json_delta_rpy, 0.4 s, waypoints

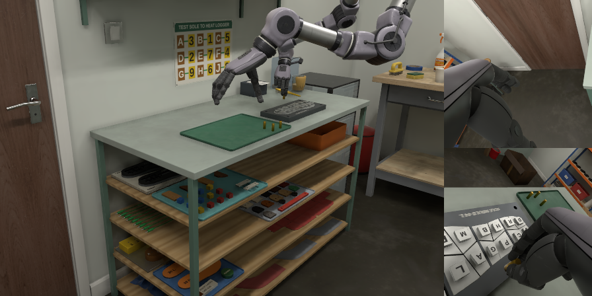R 271 -494 941, 1 0 -100, 26 97 0, 4, tips 15 35 124, 21 54 126, 5 55 125, -12 42 59, -28 39 53. L 593 425 1133, 0 0 -100, -100 0 0, 96, tips 15 12 123, 26 -105 124, 5 -106 125, -16 -106 122, -40 -102 103. Base. Camera 697 1483 1389, -5 -94 -35, -100 5 1

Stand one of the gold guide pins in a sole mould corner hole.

{"right": {"position": {"x": -65.9, "y": -64.0, "z": 11.2}, "rotation": {"roll": 0.3, "pitch": 1.2, "yaw": -24.2}, "grip": 0.00, "thumb": {"thumb_x": 0.3, "thumb_y": 5.7, "thumb_z": -1.7}, "index": {"index_x": 0.0, "index_y": -3.2, "index_z": -1.2}, "middle": {"middle_x": 0.0, "middle_y": -2.2, "middle_z": -1.2}, "ring": {"ring_x": 0.1, "ring_y": 0.0, "ring_z": -0.1}, "little": {"little_x": 0.2, "little_y": 0.1, "little_z": -0.1}}, "left": {"position": {"x": -0.7, "y": -0.1, "z": -0.5}, "rotation": {"roll": 0.0, "pitch": 0.1, "yaw": 0.0}, "thumb": {"thumb_x": 0.0, "thumb_y": -0.1, "thumb_z": 0.0}}, "base": {"forward": -0.4, "left": -0.2, "turn_left": 0.0}}
